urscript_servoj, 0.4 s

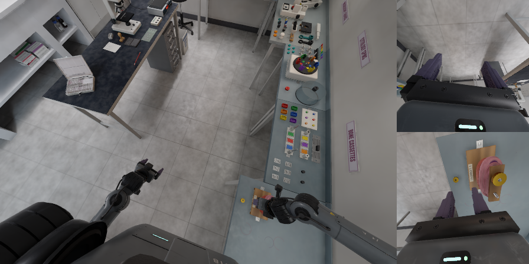R joints 58 68 -112 123 -48 -35 -49, 231 -311 185, 0 1 -100, 3 -100 -1, 42. L joints -52 14 0 128 0 -50 1, 230 291 183, 44 5 -90, 19 97 15, 94. Torso joints 656. Base. Camera 213 18 983, 34 11 -93, 32 -95 0
servoj([1.0157, 1.1943, -1.9470, 2.1392, -0.8378, -0.6101, -0.8530]) # right
rq_move(141) # right
servoj([-0.9065, 0.2460, 0.0025, 2.2344, -0.0056, -0.8790, 0.0110]) # left
rq_move(0) # left
set_torso([0.656])
set_base([0.000, 0.000, 0.0000])

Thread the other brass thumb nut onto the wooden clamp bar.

servoj([0.9485, 1.0402, -2.0439, 1.9753, -0.6543, -0.6308, -1.6446]) # right
servoj([-0.9061, 0.2464, 0.0038, 2.2346, -0.0083, -0.8791, 0.0131]) # left
